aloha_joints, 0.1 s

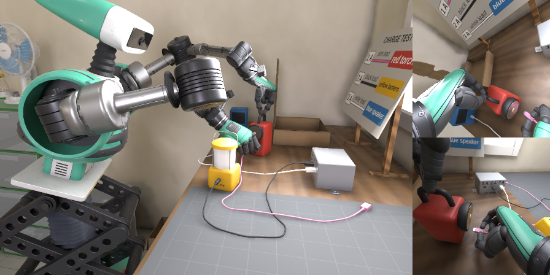R joints 123 11 -108 106 -124 89 -21, 561 55 28, 39 32 -86, 65 -76 1, 2, tips 18 35 107, 18 57 108, 6 45 63, -10 43 56, -22 42 50. L joints 141 28 -109 95 76 -90 79, 615 117 155, -2 20 -98, -94 -33 -5, 0, tips 13 -40 124, 17 -52 124, 6 -44 72, -9 -41 64, -21 -40 58. Torso joints 105. Base. Camera 363 -823 351, 5 95 -29, 100 -6 -1
[2.452, 0.484, -1.897, 1.660, 1.331, -1.568, 1.386, 0.00, 0.013, -0.040, 0.124, 0.017, -0.052, 0.124, 0.006, -0.044, 0.072, -0.009, -0.041, 0.064, -0.021, -0.040, 0.058, 2.155, 0.193, -1.893, 1.853, -2.167, 1.557, -0.366, 0.02, 0.018, 0.035, 0.107, 0.018, 0.057, 0.108, 0.006, 0.045, 0.063, -0.010, 0.043, 0.056, -0.022, 0.042, 0.050, 0.105, 0.000, 0.000, 0.000]

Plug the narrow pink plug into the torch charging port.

[2.436, 0.486, -1.908, 1.663, 1.332, -1.557, 1.390, 0.00, 0.016, -0.041, 0.124, 0.016, -0.054, 0.125, 0.006, -0.044, 0.073, -0.009, -0.041, 0.063, -0.021, -0.039, 0.058, 2.152, 0.201, -1.887, 1.834, -2.173, 1.512, -0.406, 0.00, 0.018, 0.041, 0.104, 0.020, 0.051, 0.104, 0.006, 0.045, 0.063, -0.011, 0.042, 0.056, -0.022, 0.042, 0.051, 0.104, 0.000, 0.000, 0.000]
